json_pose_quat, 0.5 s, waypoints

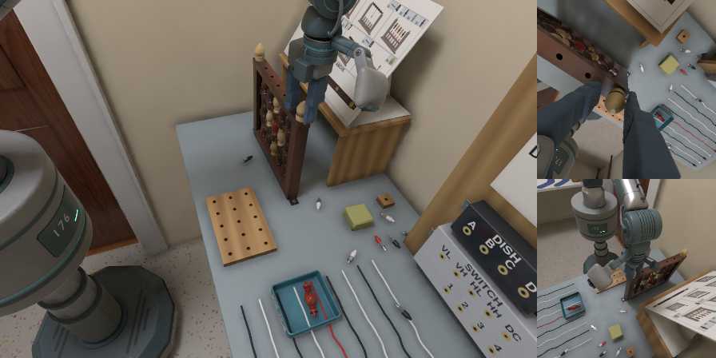R 722 118 293, -1 0 -100, 60 -80 0, 40. Camera 591 -421 690, 6 67 -74, 100 -6 4
{"arm": {"position": [0.722, 0.118, 0.293], "rotation": [0.001, 0.950, 0.313, -0.004], "gripper": 0.040}}

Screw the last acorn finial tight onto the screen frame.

{"arm": {"position": [0.729, 0.134, 0.293], "rotation": [-0.001, 0.672, 0.740, -0.002]}}
